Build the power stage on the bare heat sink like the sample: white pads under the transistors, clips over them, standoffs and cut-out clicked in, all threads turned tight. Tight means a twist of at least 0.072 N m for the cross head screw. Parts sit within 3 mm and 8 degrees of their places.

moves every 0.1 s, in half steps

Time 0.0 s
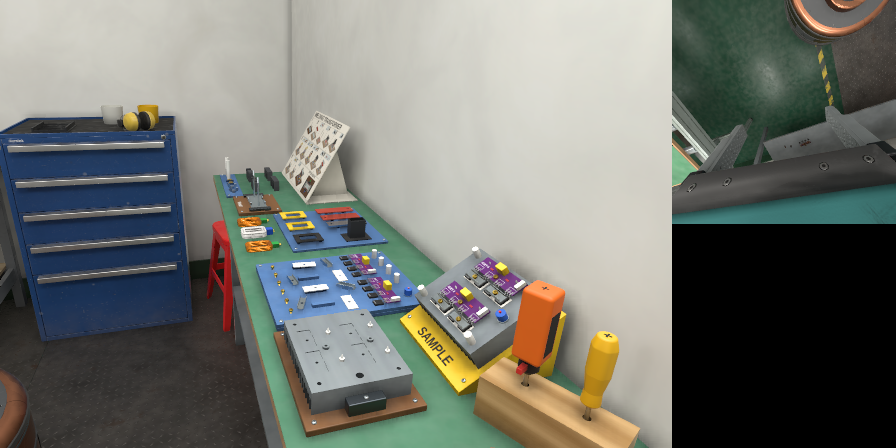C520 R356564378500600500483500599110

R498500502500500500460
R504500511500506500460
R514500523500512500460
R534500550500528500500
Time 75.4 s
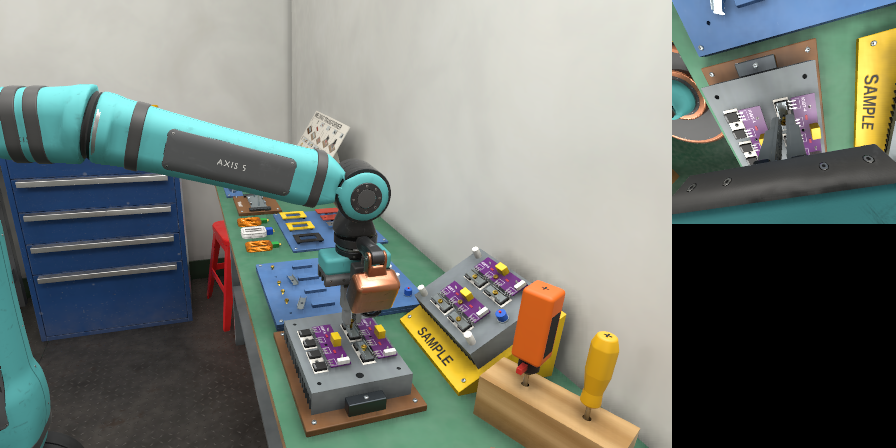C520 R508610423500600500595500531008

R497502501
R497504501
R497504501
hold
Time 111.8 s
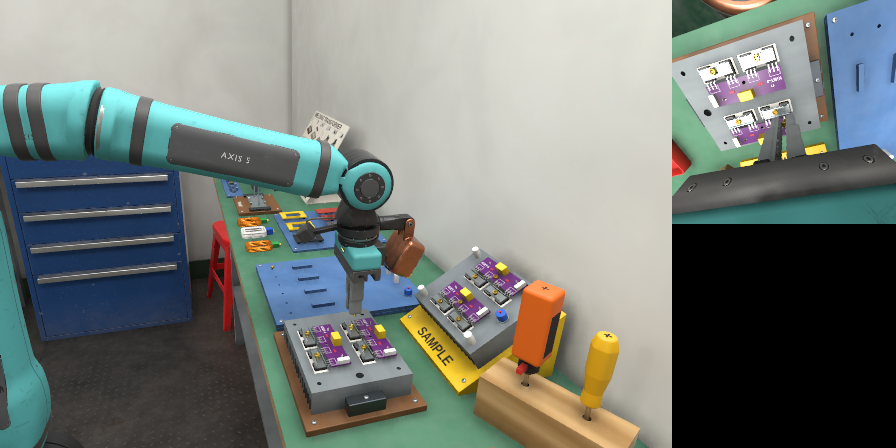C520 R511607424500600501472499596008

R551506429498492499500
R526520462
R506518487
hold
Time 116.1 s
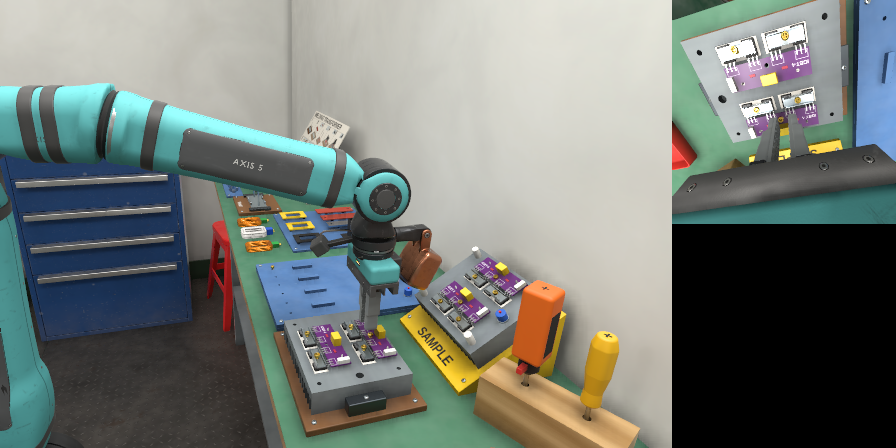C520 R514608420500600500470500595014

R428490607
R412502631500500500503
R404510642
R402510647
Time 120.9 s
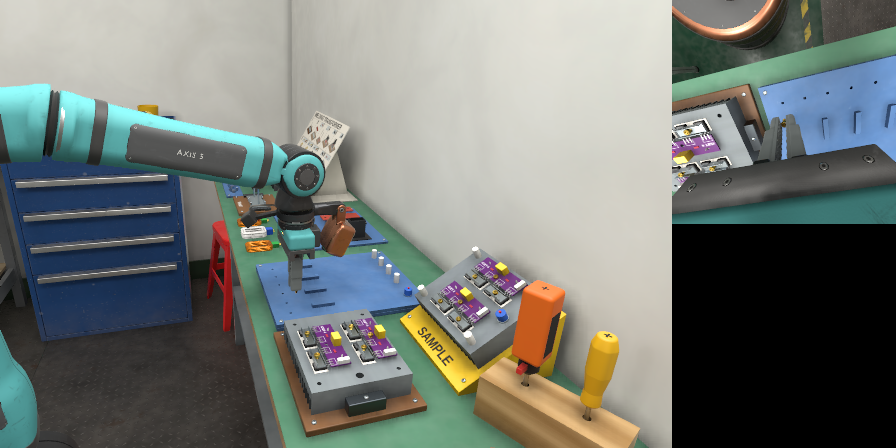C520 R483610449499600501469499595008

R562476337
R559476340
R555484352
R546492374
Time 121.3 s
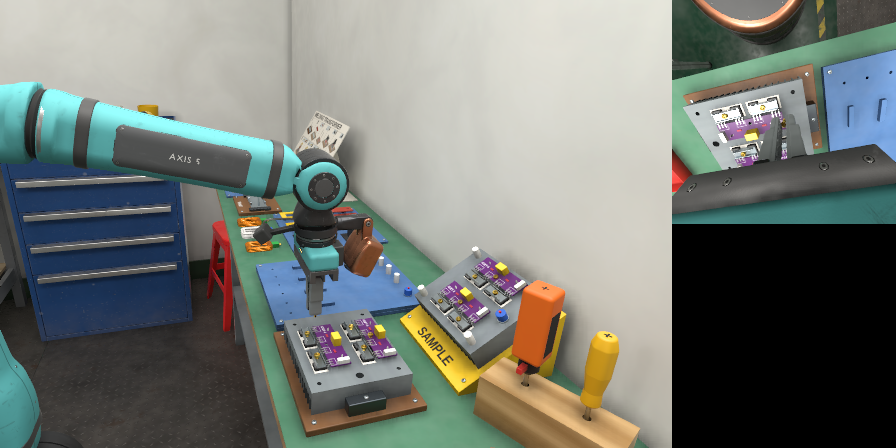C520 R493607423499600501469499595008

R532508416
R515520454
R505520485499500497500
hold
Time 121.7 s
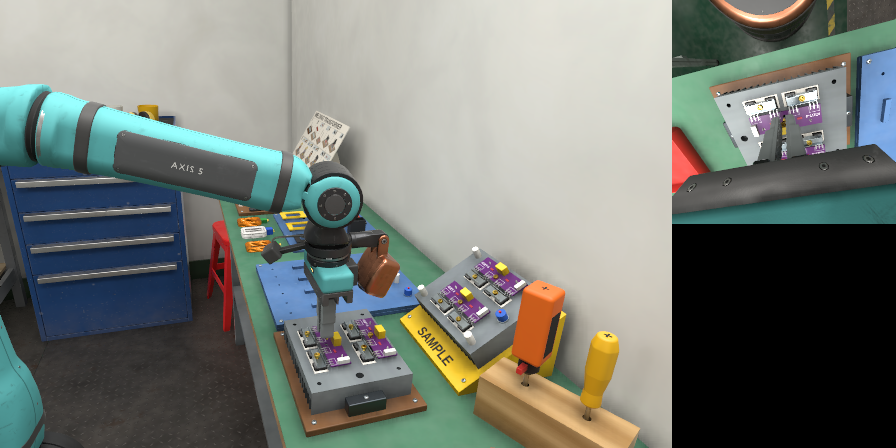C520 R497609412500600500469500595008

hold
hold
R498502499
R498508499
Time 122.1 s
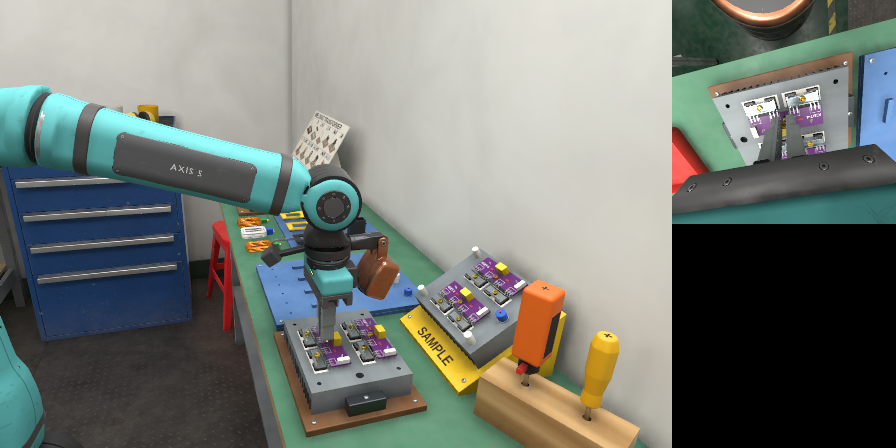C520 R498610412500600500469500595008

R498510499
R498508499
R498506499
R498506499
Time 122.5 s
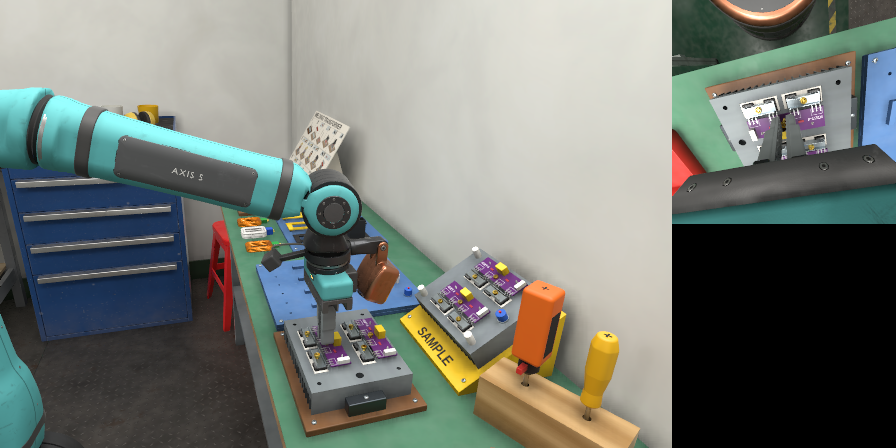C520 R498612412500600500469500595008

hold
hold
R498500499
R498496499
R496492499
R496488499
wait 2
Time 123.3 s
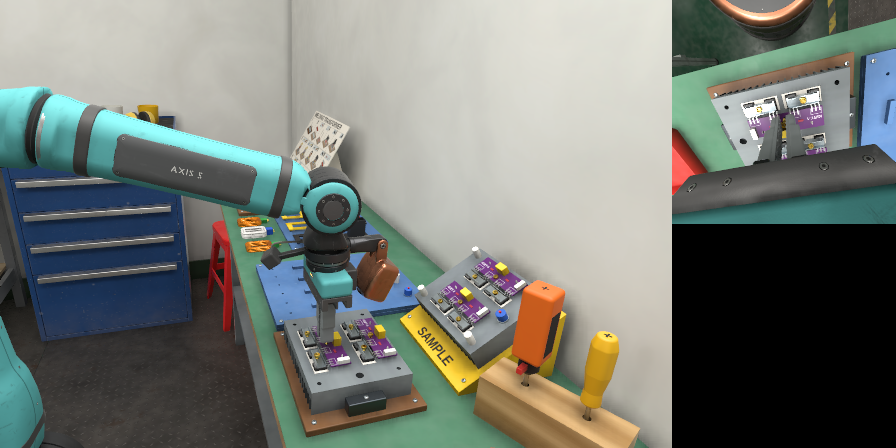C520 R497611412500600500469500595008

hold
hold
hold
hold
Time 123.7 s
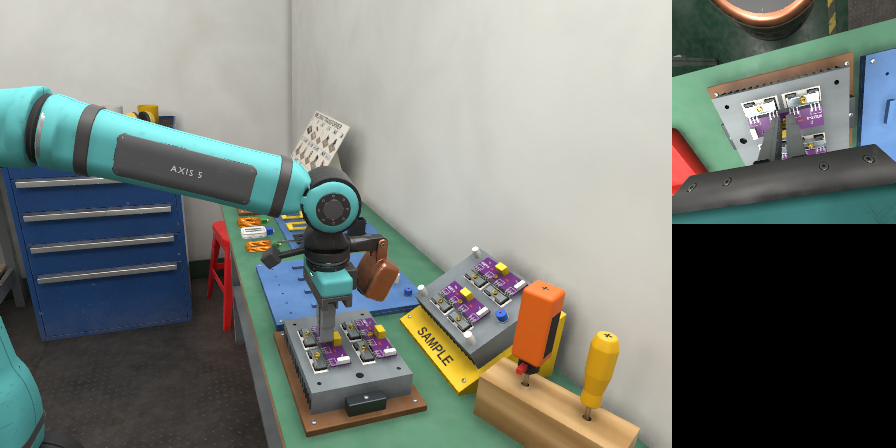C520 R497611412500600500469500595008

hold
hold
hold
R498500499504500493500
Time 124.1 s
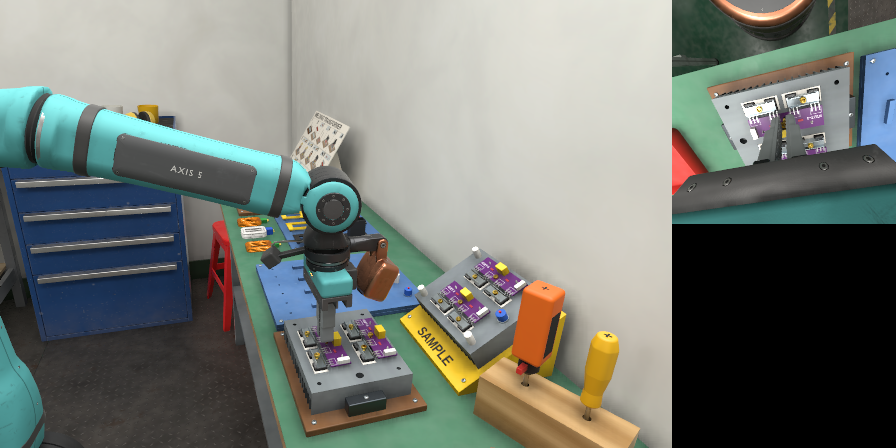C520 R497611412500600500469500595008

R497502501506500487500
R497502501506500487500
R498504499
R498506499
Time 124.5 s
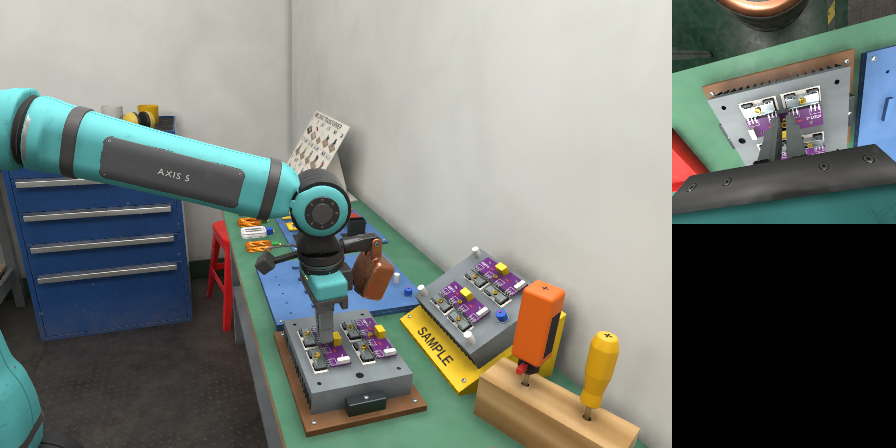C520 R497612412506600503469499595008

R498508499
hold
hold
hold
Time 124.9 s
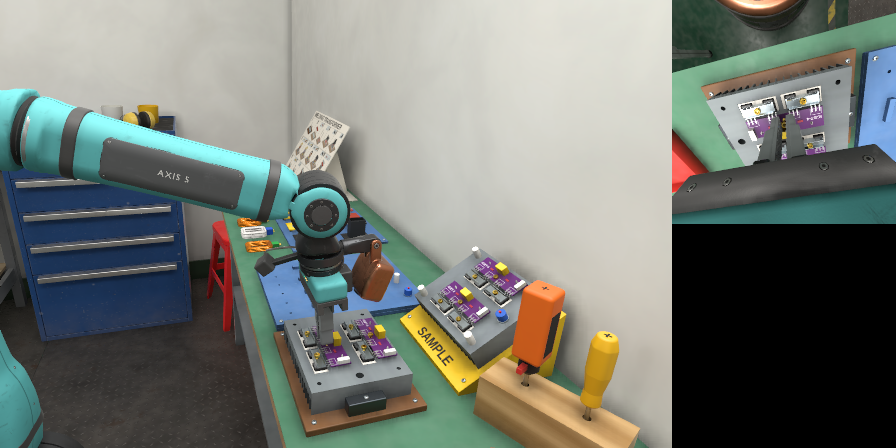C520 R497612412507600503469499595008

R498500499
R498496499
R498492499
R498488499
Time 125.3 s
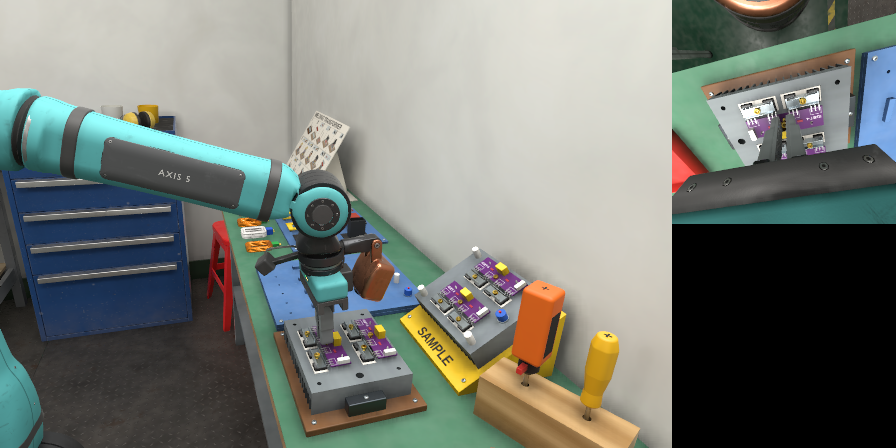C520 R497612412506600503469499595008

R499490497501500498500
hold
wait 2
R496498499
R496500499
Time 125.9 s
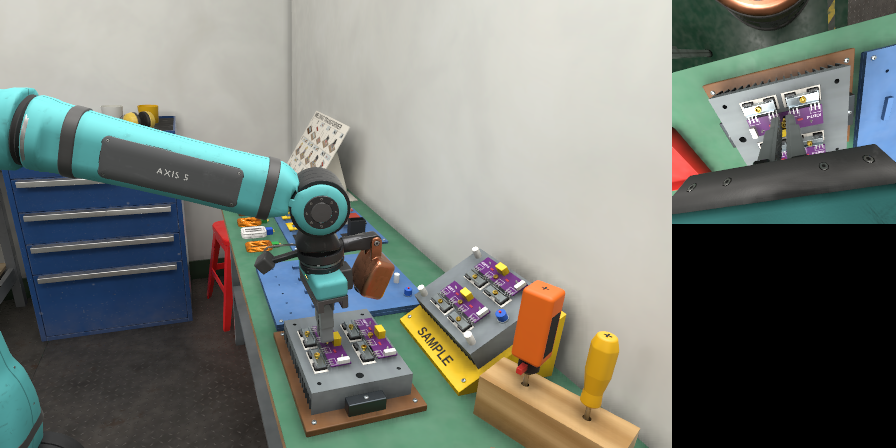C520 R497611412507600503469499595008

R496502499
R496506499
R496506499
R498506499
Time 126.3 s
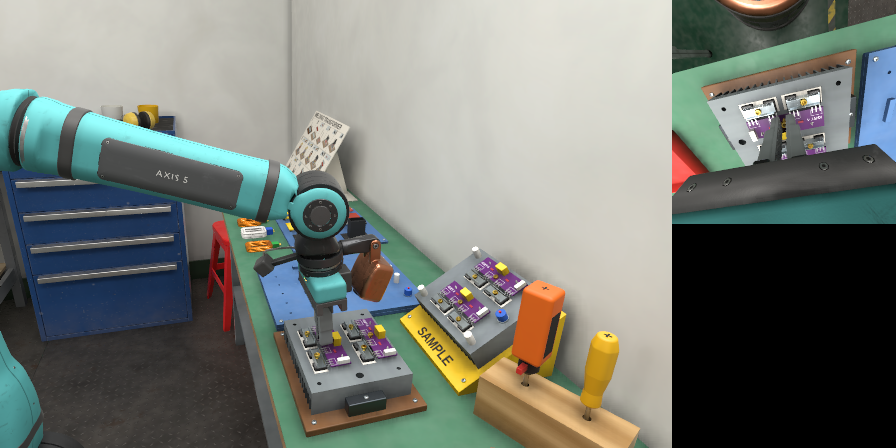C520 R497612412507600503469499595008

R498504499
hold
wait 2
R498500499
R498502499500500500510
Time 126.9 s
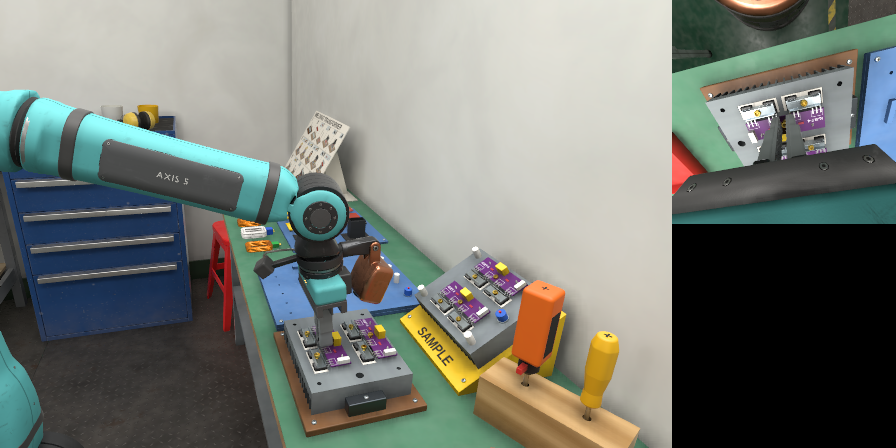C520 R497613412507600503469499595008

R498502499500500500506
hold
hold
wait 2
R498478499
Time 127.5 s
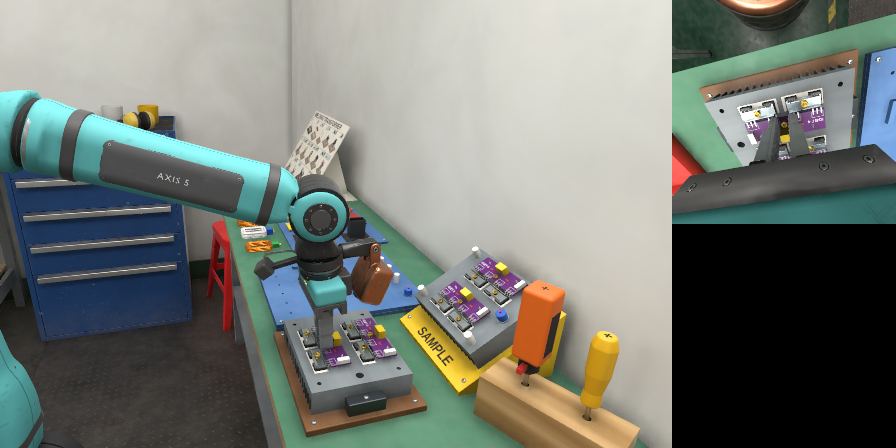C520 R497613412507600503469499595014

R501462504500498500500
R513458530500482500500
R530470563499462502500
R549488600499440502500
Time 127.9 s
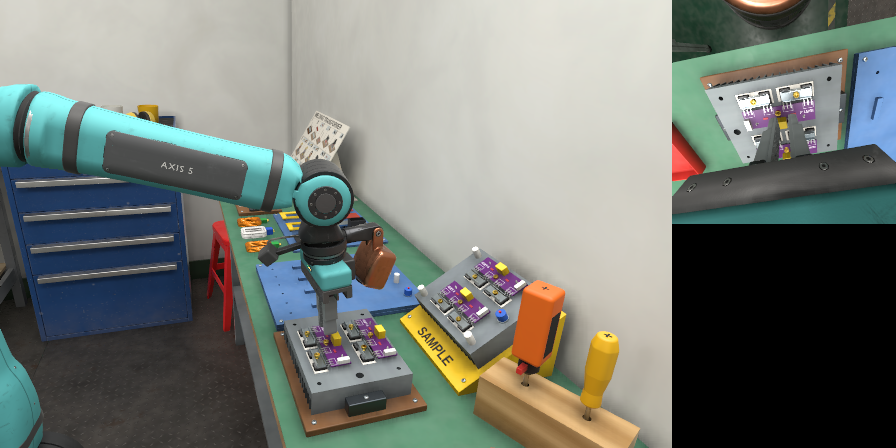C520 R499608416506600504461499592014

R562502625498426504507
R567508637498420504500
R570510640498418503500
R571510639499416501500
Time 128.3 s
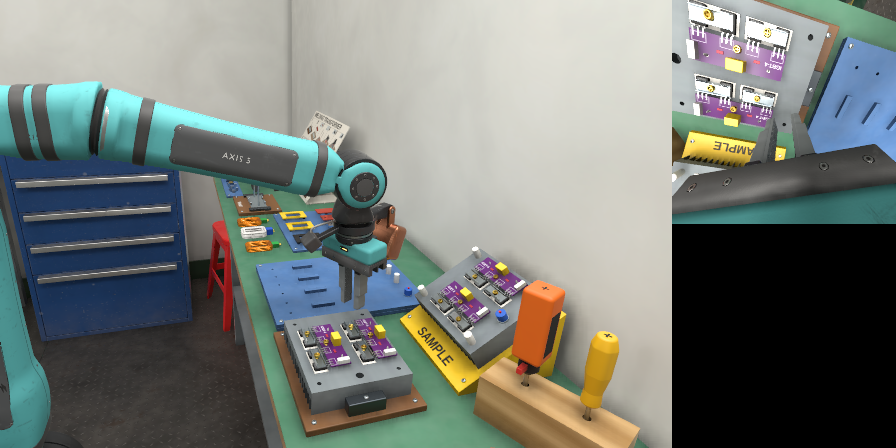C520 R509608435503600504429499570021

R572510641498416501500
R572510642498416501500
R571510641497416499500
R571510640497416499500
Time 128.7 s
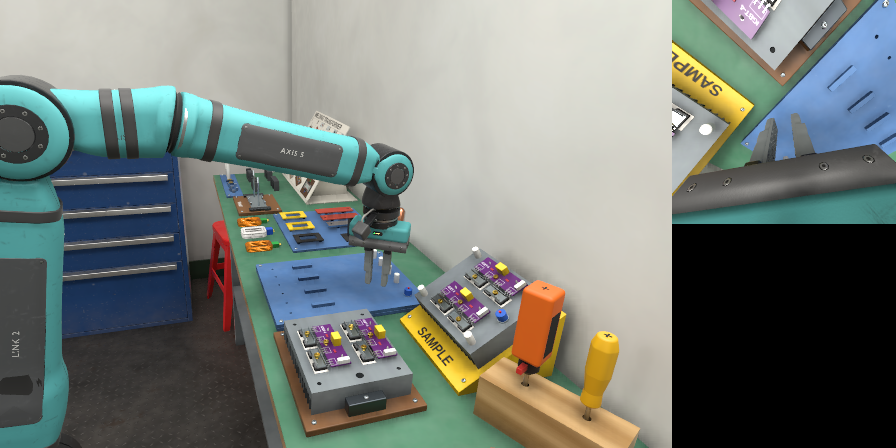C520 R523611462500600502402499522021

R569510634498418498500
R561514621498428500500
R549520600498440500500
R531524563500462498500
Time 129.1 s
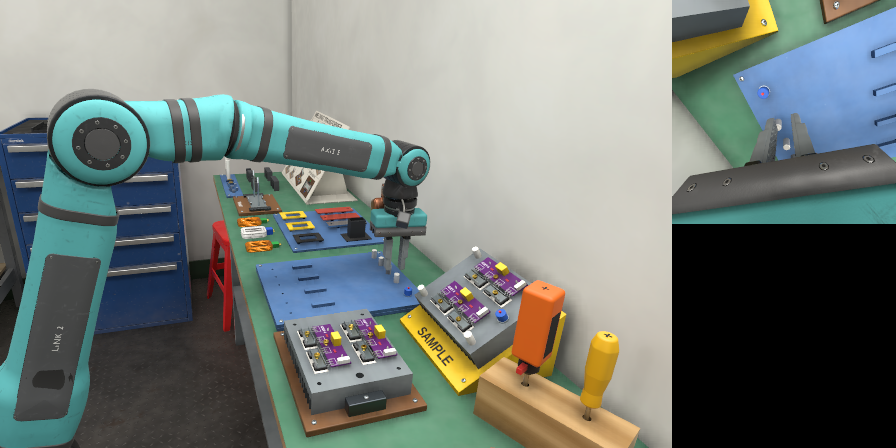C520 R533613481499600500402499481021

R514526530
R502518507
hold
R498500499500500500500
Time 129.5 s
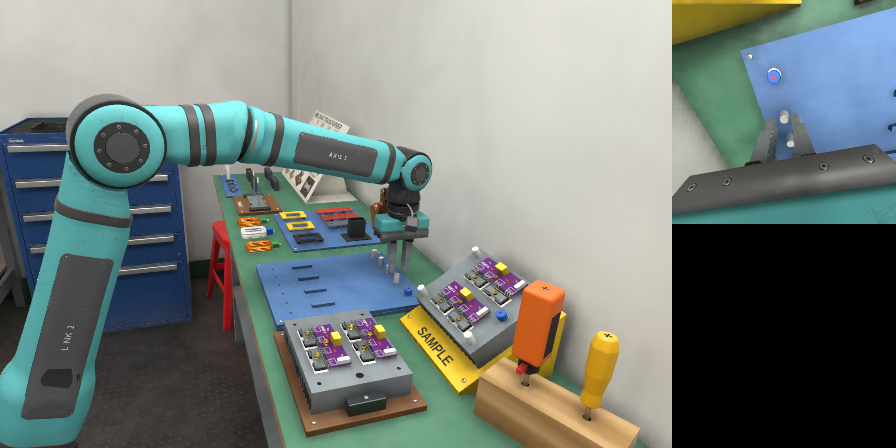C520 R536617487500600500405500469021

R498498499
hold
R498500499
R497518501
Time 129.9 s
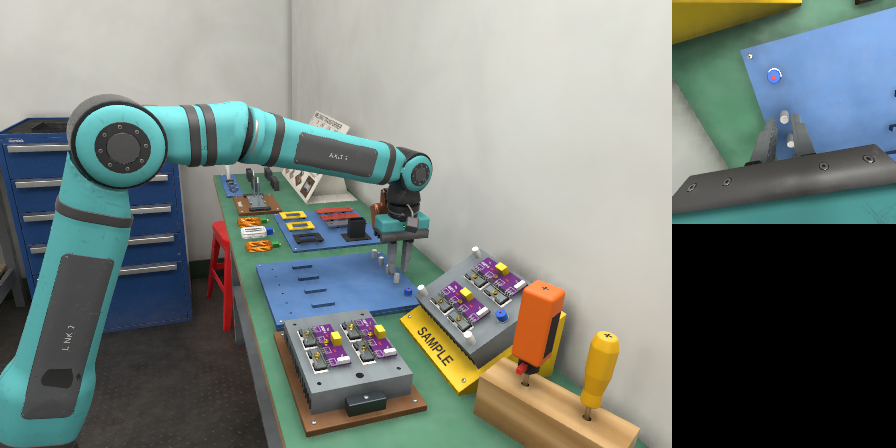C520 R537618487500600500405500469021

R497534501
R497536501
R497524501
hold
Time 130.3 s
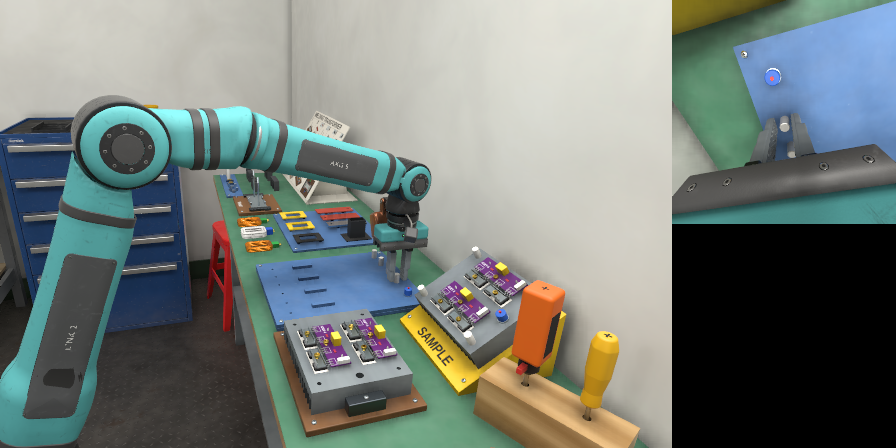C520 R537623488500600500405500469021

R498502499500500500479
hold
hold
R498500499
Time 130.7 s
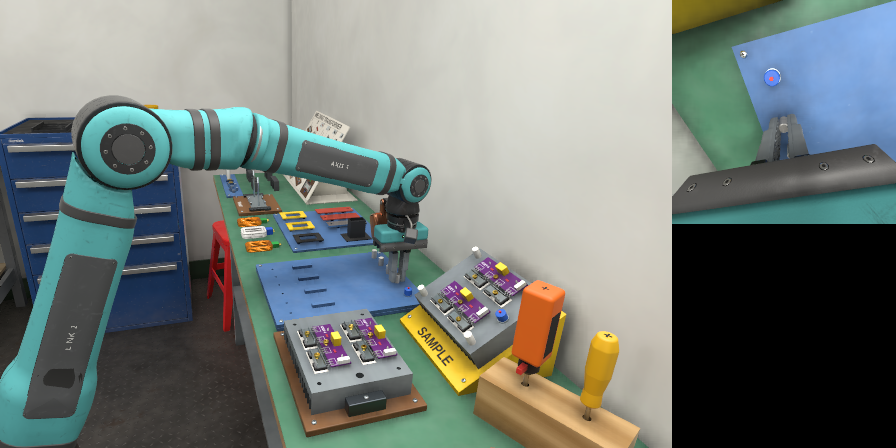C520 R537624488500600500405500469011

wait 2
R498480499
R496464494
R481450462
R462450423
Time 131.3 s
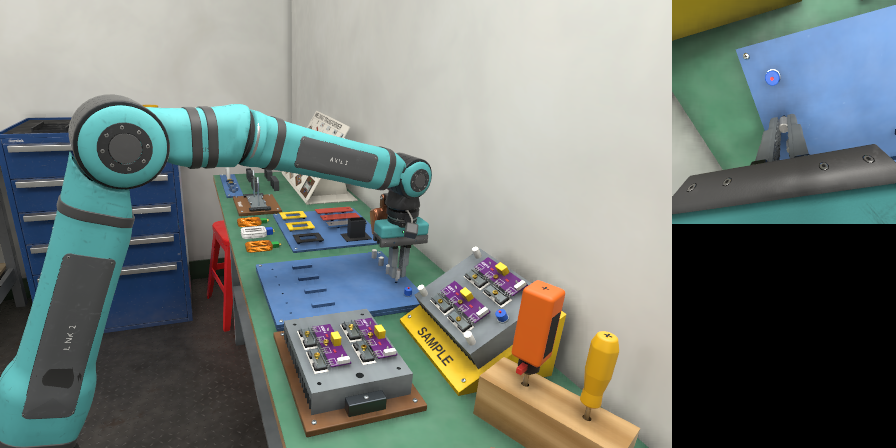C520 R536621487500600500405500469011

R443452378
R432458352
R426462339500500500500
R425466337
